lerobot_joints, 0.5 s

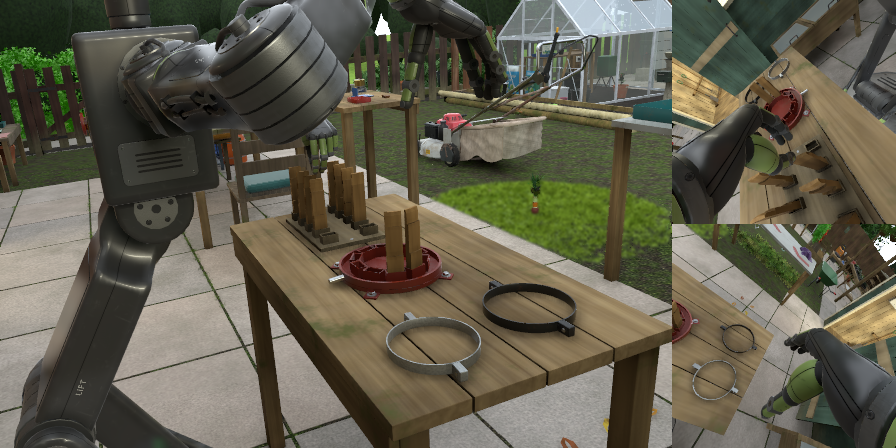R joints 114 84 -79 127 -92 89 -137, 377 -331 1186, 0 0 -100, 100 0 0, 96, tips 15 -12 123, 21 106 124, 4 106 125, -13 107 122, -28 104 102. L joints 57 69 -61 90 118 -78 -78, 420 325 955, -1 -5 -100, 2 100 -5, 17, tips 15 -31 125, 24 -62 126, 7 -63 125, -10 -40 66, -22 -39 59. Torso joints 466. Base. Camera -54 -1004 1286, 34 88 -32, 92 -38 -8
{"right_j1.pos": 113.7, "right_j2.pos": 83.8, "right_j3.pos": -78.8, "right_j4.pos": 127.3, "right_j5.pos": -92.4, "right_j6.pos": 89.2, "right_j7.pos": -136.6, "right_grip.pos": 100, "right_thumb_x.pos": 15.0, "right_thumb_y.pos": -12.0, "right_thumb_z.pos": 123.1, "right_index_x.pos": 21.1, "right_index_y.pos": 105.6, "right_index_z.pos": 124.2, "right_middle_x.pos": 4.0, "right_middle_y.pos": 106.3, "right_middle_z.pos": 125.3, "right_ring_x.pos": -12.5, "right_ring_y.pos": 106.7, "right_ring_z.pos": 121.6, "right_little_x.pos": -28.1, "right_little_y.pos": 104.4, "right_little_z.pos": 102.2, "left_j1.pos": 56.6, "left_j2.pos": 69.2, "left_j3.pos": -60.8, "left_j4.pos": 89.7, "left_j5.pos": 117.8, "left_j6.pos": -77.7, "left_j7.pos": -78.3, "left_grip.pos": 18, "left_thumb_x.pos": 14.6, "left_thumb_y.pos": -30.7, "left_thumb_z.pos": 124.7, "left_index_x.pos": 23.7, "left_index_y.pos": -62.4, "left_index_z.pos": 125.7, "left_middle_x.pos": 6.5, "left_middle_y.pos": -62.7, "left_middle_z.pos": 125.1, "left_ring_x.pos": -9.6, "left_ring_y.pos": -40.2, "left_ring_z.pos": 65.6, "left_little_x.pos": -21.7, "left_little_y.pos": -39.3, "left_little_z.pos": 59.3, "t1.pos": 466.5, "forward.pos": 0.0, "left.pos": 0.0, "turn_left.pos": 0.0}

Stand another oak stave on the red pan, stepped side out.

{"right_j1.pos": 113.7, "right_j2.pos": 83.8, "right_j3.pos": -78.8, "right_j4.pos": 127.3, "right_j5.pos": -92.4, "right_j6.pos": 89.3, "right_j7.pos": -136.6, "right_grip.pos": 100, "right_thumb_x.pos": 14.9, "right_thumb_y.pos": -12.0, "right_thumb_z.pos": 123.1, "right_index_x.pos": 21.1, "right_index_y.pos": 105.6, "right_index_z.pos": 124.3, "right_middle_x.pos": 3.9, "right_middle_y.pos": 106.3, "right_middle_z.pos": 125.3, "right_ring_x.pos": -12.6, "right_ring_y.pos": 106.7, "right_ring_z.pos": 121.6, "right_little_x.pos": -28.2, "right_little_y.pos": 104.3, "right_little_z.pos": 102.2, "left_j1.pos": 51.3, "left_j2.pos": 67.7, "left_j3.pos": -61.6, "left_j4.pos": 84.9, "left_j5.pos": 117.0, "left_j6.pos": -74.5, "left_j7.pos": -84.5, "left_grip.pos": 17, "left_thumb_x.pos": 14.6, "left_thumb_y.pos": -30.8, "left_thumb_z.pos": 124.7, "left_index_x.pos": 23.8, "left_index_y.pos": -62.8, "left_index_z.pos": 125.7, "left_middle_x.pos": 6.6, "left_middle_y.pos": -63.1, "left_middle_z.pos": 125.2, "left_ring_x.pos": -9.7, "left_ring_y.pos": -39.8, "left_ring_z.pos": 65.4, "left_little_x.pos": -21.4, "left_little_y.pos": -39.3, "left_little_z.pos": 59.1, "t1.pos": 466.5, "forward.pos": 0.0, "left.pos": 0.0, "turn_left.pos": 0.0}
